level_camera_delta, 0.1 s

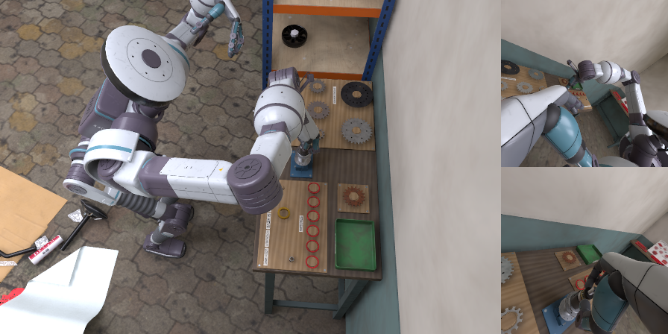R 153 1396 846, 0 100 0, 48 1 -88, 12, tips 24 35 132, 26 81 136, 9 55 79. L -149 1191 1129, -52 31 -80, -86 -20 48, 119, tips 21 14 152, 30 -130 154, 6 -130 154. Base. Camera 2341, -2 88 48, 100 2 0

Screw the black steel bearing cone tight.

R500499499500447499504t500497500i499504499m500499511 L499500500500500500500t500500500i500500500m500500500 B500500500
